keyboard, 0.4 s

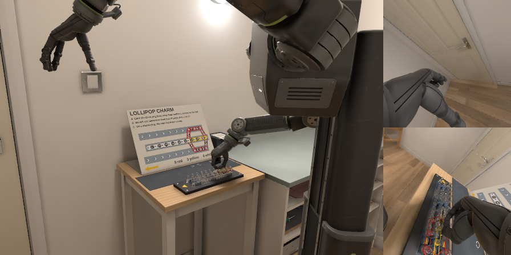R 122 427 1042, 0 100 1, -97 0 -26, 0, tips 14 36 92, 16 44 92, 6 37 53, -8 36 48, -18 35 43. L -281 6 635, 0 100 0, 100 0 -8, 81, tips 13 10 103, 18 -89 104, 3 -89 105, -11 -90 102, -24 -88 86. Base. Camera 466, 0 23 97, 100 -1 0

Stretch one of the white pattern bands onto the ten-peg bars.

R> a3 s4 e3 thumb -1 -11 3 index -1 10 3 middle -1 0 5 ring 0 -1 4 little 0 -1 2
